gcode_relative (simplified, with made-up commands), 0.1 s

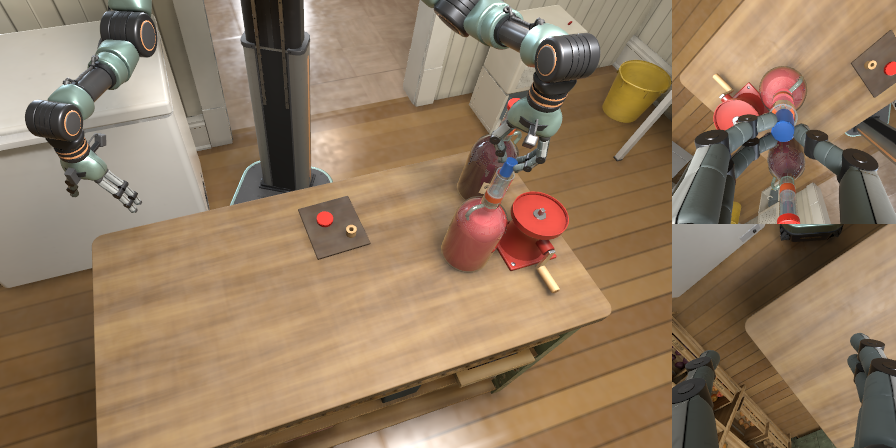R 614 -198 988, 0 0 -100, 0 100 0, 126, tips 0 -75 146, 12 74 147, -12 74 147. L 456 665 1166, 0 -1 -100, -23 -97 1, 15, tips 0 18 145, 12 -15 146, -12 -14 147. Base. Camera 1136 420 1824, -56 -8 -82, -20 98 4

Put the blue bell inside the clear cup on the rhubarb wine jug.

T2 G91 G1 X0.2 Y-0.1 Z-4.5 A0.0 B0.0 C0.0 S0.5
